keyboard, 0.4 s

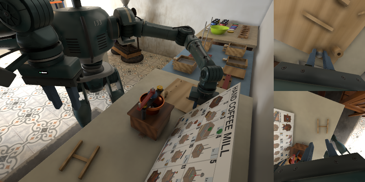R -181 240 255, -1 100 0, -100 -1 9, 40. L 282 487 457, 0 100 0, 90 0 -44, 23. Base. Camera 512, -1 62 79, 100 2 0

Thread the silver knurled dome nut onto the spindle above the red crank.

L> a18 r49 w6 q19 x23
